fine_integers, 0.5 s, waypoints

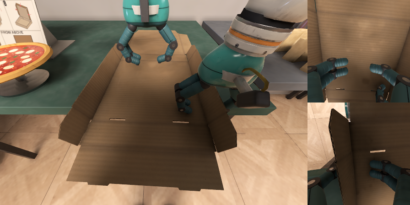R 337 -109 8, 1 10 -100, 5 99 10, 45, tips 0 -32 130, 12 30 131, -12 30 131. L 461 14 61, 0 -1 -100, -1 -100 1, 44, tips 0 32 130, 12 -30 130, -12 -30 130. Base. Head 0 50. Camera 185 0 216, 64 0 -77, 0 -100 0
33692,-10946,762,807,31341,1533,4524,0,-3207,12961,1152,3040,13073,-1152,3014,13060,46074,1388,6066,31309,-183,57,4450,0,3172,12963,1152,-2983,13038,-1151,-2993,13023,0,0,0,-3,8713

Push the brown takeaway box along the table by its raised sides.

33685,-10846,776,802,31351,1541,4538,0,-3212,12951,1151,3013,13064,-1151,3022,13051,43933,4422,8170,31046,-334,-65,4426,0,3100,12881,1151,-3012,13048,-1152,-3022,13032,-4,-10,0,1,8712
